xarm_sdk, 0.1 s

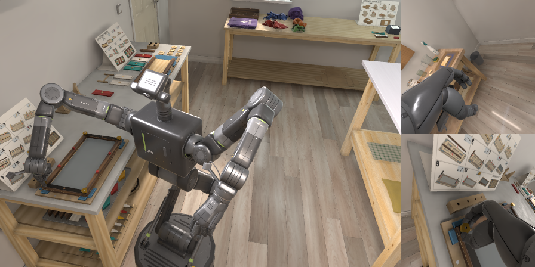R 387 -452 60, 0 0 -100, -49 -87 0, 17, tips 13 30 124, 23 62 125, 6 61 124, -10 43 56, -22 41 51. L 332 394 271, 0 0 -100, -95 30 0, 46, tips 15 -16 124, 24 -77 125, 6 -77 125, -10 -40 66, -22 -39 60. Base. Camera 832 674 1119, -68 -40 -62, -52 85 1
right.set_servo_cartesian([387.2, -451.8, 59.7, 179.8, 0.1, -29.2])
right.set_gripper_position(148)
right.move_thumb(13.5, 29.7, 124.0)
right.move_index(23.3, 61.9, 125.2)
right.move_middle(5.7, 60.9, 124.4)
right.move_ring(-10.0, 43.2, 55.9)
right.move_little(-22.3, 41.4, 50.6)
left.set_servo_cartesian([331.6, 394.4, 270.8, -180.0, -0.3, -107.4])
left.set_gripper_position(406)
left.move_thumb(14.8, -16.1, 124.2)
left.move_index(23.7, -76.9, 125.2)
left.move_middle(5.7, -77.0, 124.8)
left.move_ring(-10.3, -39.9, 65.7)
left.move_little(-21.6, -38.9, 59.8)
base.move(0.0, 0.0, 0.0)

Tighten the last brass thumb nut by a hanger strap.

right.set_servo_cartesian([388.1, -452.4, 60.3, 179.8, 0.1, -28.5])
right.set_gripper_position(15)
right.move_thumb(17.0, 43.2, 120.5)
right.move_index(22.3, 54.9, 123.2)
right.move_middle(5.7, 56.4, 122.9)
right.move_ring(-10.0, 43.3, 55.8)
right.move_little(-22.1, 41.4, 50.5)
left.set_servo_cartesian([331.6, 394.4, 270.9, -180.0, -0.2, -107.4])
left.set_gripper_position(407)
left.move_thumb(14.9, -16.4, 124.2)
left.move_index(23.7, -76.2, 125.1)
left.move_middle(5.8, -76.9, 124.9)
left.move_ring(-10.4, -40.1, 65.8)
left.move_little(-21.3, -39.1, 59.1)
base.move(-0.2, 0.1, 0.0)
